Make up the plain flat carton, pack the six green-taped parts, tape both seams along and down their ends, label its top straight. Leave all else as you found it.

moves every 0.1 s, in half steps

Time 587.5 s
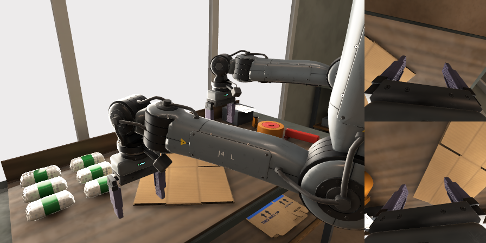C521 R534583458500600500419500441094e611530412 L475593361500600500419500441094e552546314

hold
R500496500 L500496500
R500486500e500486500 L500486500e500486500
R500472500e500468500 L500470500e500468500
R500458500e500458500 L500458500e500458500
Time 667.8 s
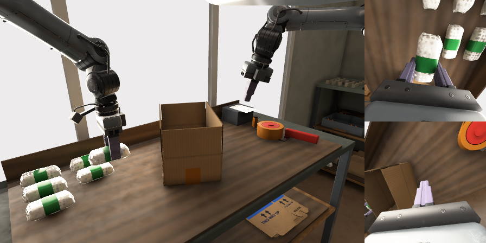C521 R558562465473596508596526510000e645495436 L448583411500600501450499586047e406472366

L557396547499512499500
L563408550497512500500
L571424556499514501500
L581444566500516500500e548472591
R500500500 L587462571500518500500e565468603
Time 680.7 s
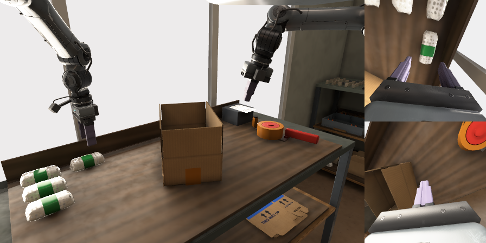C521 R558562466473596508596526510000e645495436 L415589442500600499441501581070e416471386

L490504502
hold
hold
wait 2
L500518500
L500538500e516520513
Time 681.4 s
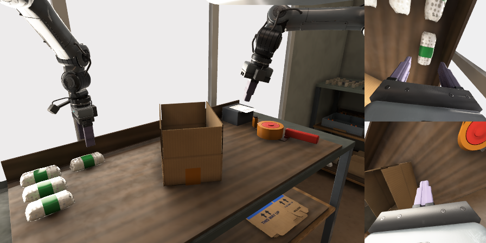C521 R558562466473596508596526510000e645495436 L414591442500600500441500581070e416473386

L503554497500502500500e523530517
L501562499
L501562499
L503554500500500500473
L500542500
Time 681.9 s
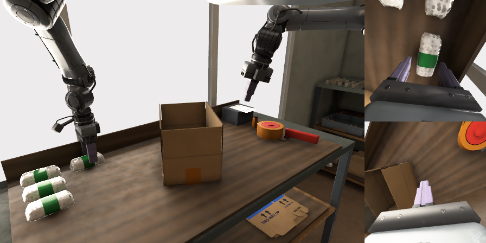C521 R558562465474596508596526510000e645495436 L415607441500600499442501581070e425483390

L499528501
L499514499
L500504500
hold
hold
L500500500500500500494
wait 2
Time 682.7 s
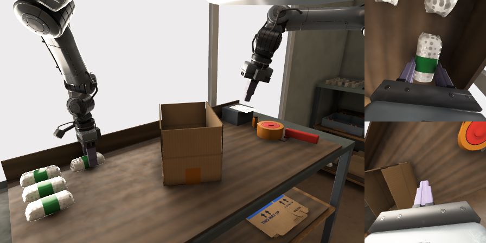C521 R558562465473596508596526510000e645495436 L414611442500600500442500581047e427487391

L500480500
L503456500
L513430501500504500500
L533414501500506500500e456430482
L564408501500510500500
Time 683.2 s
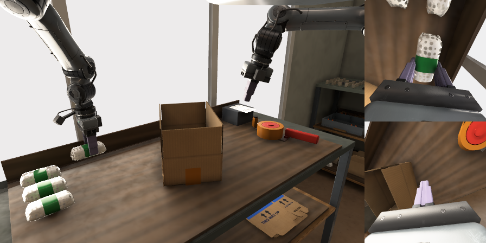C521 R558562465473596508596526510000e645495436 L418596442500600500444500583047e419475388

L589412500499514499500
L603414500499516499500
L603414500499516499500
L603416500499516499500e504454518
L605420502500516500500
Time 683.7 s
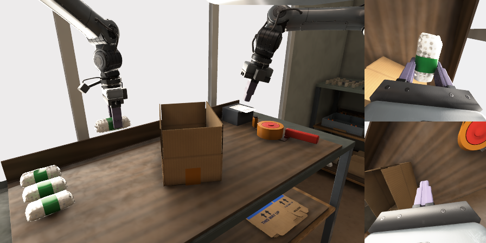C521 R558562465473596508596526510000e645495436 L445572442500600500456500590047e415462388

L610430502500518500500
L615444500499518499500
L619460502499518499500
L624474501500520500500e559494560
L630488501500520500500e576498568
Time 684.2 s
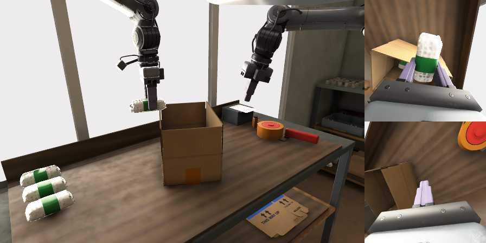C521 R558562465473596508596526510000e645494436 L477558442500600500472500596047e426457401

L632498503499520499500e583504567
L629506500499520499500
L616514499500518500500
L578550501500512500500
L538590501500506500500
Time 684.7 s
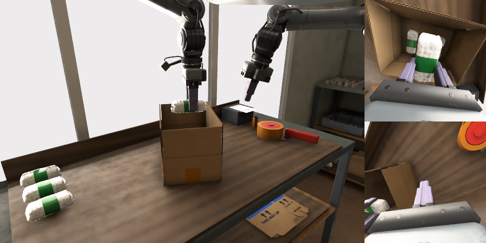C521 R558562466474596508596526510000e645495436 L508563442500600500489500599047e448462415

L510612498
L500622500e528568494
L497624500501500499500e532568493
L497620500e534570488
L497604500e534562485
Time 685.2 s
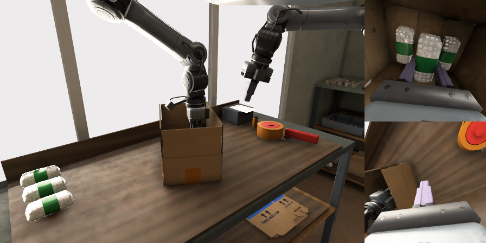C521 R558562465474596508596526510000e645495436 L510596442500600499490501599047e458481414

L497582500
L496554501
L497532500501500501510
L497514500501500501509
L497504500500500500500
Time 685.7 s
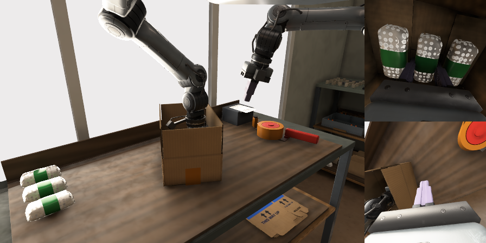C521 R558562465473596508596526510000e645495436 L510609442500600500490500600052e464490412

L497500500
hold
hold
hold
hold
L500472500
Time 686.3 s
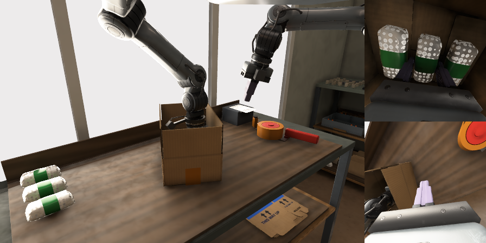C521 R558562465473596508596526510000e645495436 L510609442500600500490500599056e464490412

L500440500
L497408503e462442516
L500386500e459428516
L500374500e462424513
L499374499e466424509
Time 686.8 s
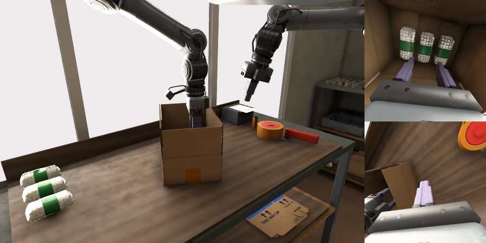C521 R558562466473596508596526510000e645495436 L509580442500600501490499599056e454474415

L493378496
L484390490499498501506
L453430471497492500500
L419468451499486499511
L397494439500482500500e402484437
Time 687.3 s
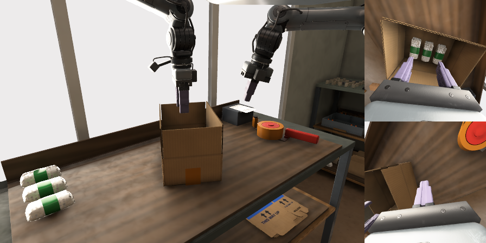C521 R558562465473596508596526510000e645495436 L496560435500600501482499598066e438460410

L392506436499482501510
L393514438497482500500
L393522438500482500500
L395532436500484500500
L399538437500484500500e435502403
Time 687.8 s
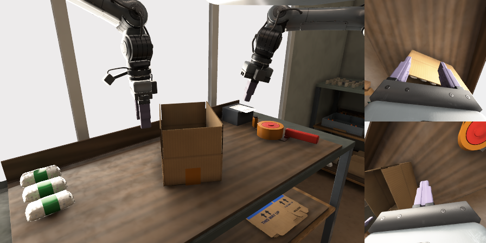C521 R558562465473596508596526510000e645495436 L467566417500600500466500594070e414460386

L397542439500482500500
L396542440500482500500
L396544438499482501500
L397544439500484500500
L399544440500484500500e479500410
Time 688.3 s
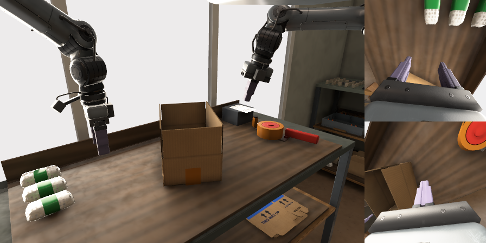C521 R558562466473596508596526510000e645495436 L438578400500600500451500587070e402462358

L397544439500482500500e486502414
L398544442500482500500e492508417
L402542440500484500500e498508434
L419534451501488501500e500500458
L443524470501490501500
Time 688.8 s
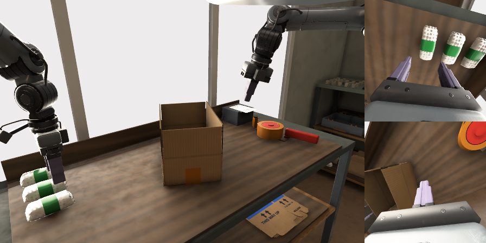C521 R558562465473596508596526510000e645495436 L413589385500600500439500579070e400463338

L472512483
L491504494
hold
hold
hold
hold
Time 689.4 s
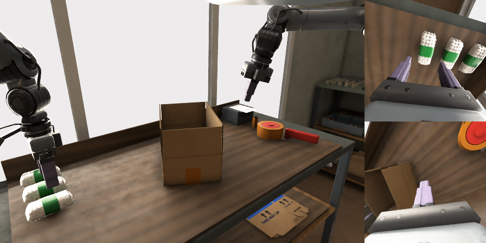C521 R558562465473596508596526510000e645495436 L411590384500600500438500578070e400463337

L500518500
L501536499
L501552499
L501562499
L501562499e510540527
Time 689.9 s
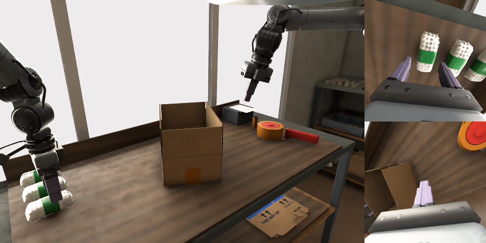C521 R558562466473596508596526510000e645495436 L411602383500600500438500578070e401468343

L500554500500500500473e510536518
L500540500
L500528500
L500516500
hold
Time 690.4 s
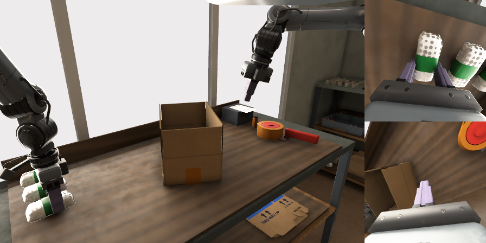C521 R558562466473596508596526510000e645495436 L411610384500600500438500578047e403475347

hold
hold
L500502500500500500494
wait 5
L499480499
L501456501
L511432511500504500500
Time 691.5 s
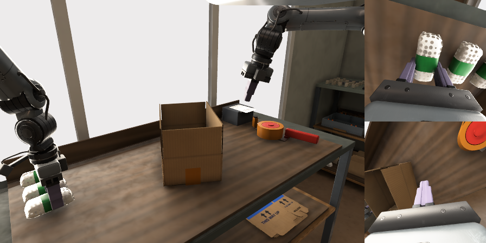C521 R558562465473596508596526510000e645495436 L411606384500600500438500578047e402472345

L530418524500506500500
L556418543500510500500
L577426559500512500500e498478531
L588428570500514500500e501484551
L588426573499516499500
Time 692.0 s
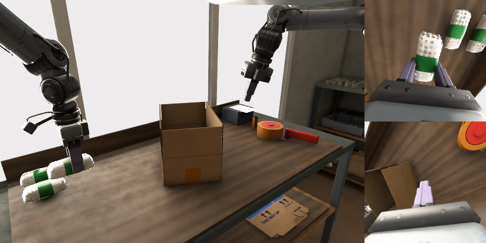C521 R558562466473596508596526510000e645495436 L427584396500600501446499584047e401465347

L588426570499516499500
L587428568500514500500
L588432570500514500500
L590436571499516501500e529482602
L593446571497516500500
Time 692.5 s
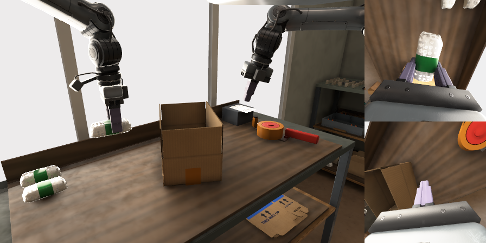C521 R558562465474596508596526510000e645495436 L452565416500600500459500591047e406462370

L596458574499516499500
L598472577500516500500
L601484579500516500500e575500604
L604494582501516499500e583500598
L604498582501518499500e594498592
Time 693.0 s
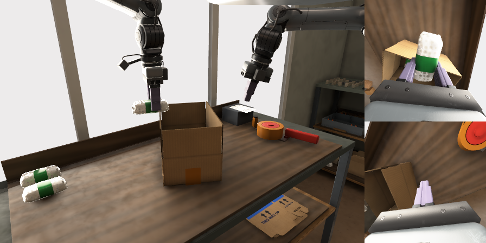C521 R558562466474596508596526510000e645495436 L479558437500600500473500596047e424461399

L606500581500518500500e604482588
L603500581501518501500e610482577
L593512574501516501500e604502557
L578532560501512499500
L546572533501508499500
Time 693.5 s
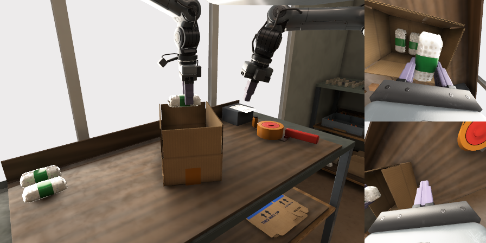C521 R558562466474596508596526510000e645495436 L506561458500600500489500599047e453461418

L516606513
L500622500
L497620497
L497606497
L497584497
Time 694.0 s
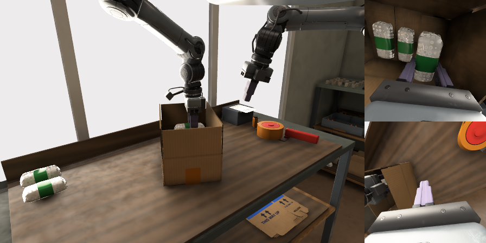C521 R558562465474596508596526510000e645495436 L508591460500600500490500600047e465480417

L496556499
L497532500500500500510
L499514501500500500509
hold
hold
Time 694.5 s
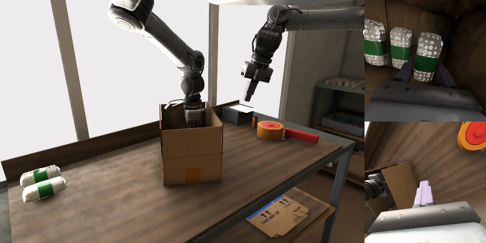C521 R558562465473596508596526510000e645495436 L508600460500600500490500600057e469485415

hold
hold
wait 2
L500472500
L500440500
L499408501
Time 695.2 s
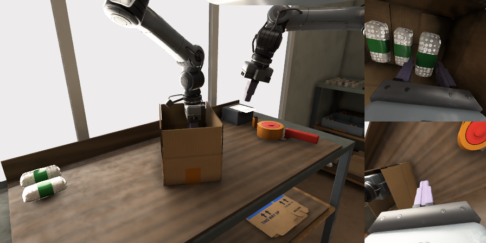C521 R558562465473596508596526510000e645495436 L508593460500600500490500600056e465482416

L499386499
L500376500e462426510
L494380497499500501504e466426506
L467410482499496501500e443442489
L436446465499490499509
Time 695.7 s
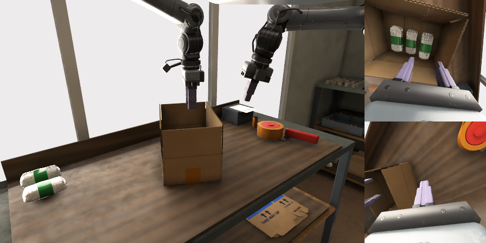C521 R558562466474596508596526510000e645495436 L505563458500600501489499599056e452464417

L408476452499486499500
L392494445497486500507
L389508442499486501500
L390514440500484500500e412494427
L390522440499484499500
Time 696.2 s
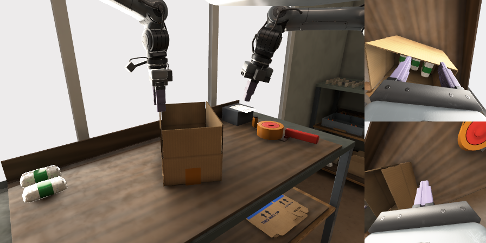C521 R558562466473596508596526510000e645495436 L477561443500600500475500597070e426461400

L390528443500486500500
L393534443500486500500
L393538443500484500500
L395540445500484500500e454504418
L393542446500486500500e462500424
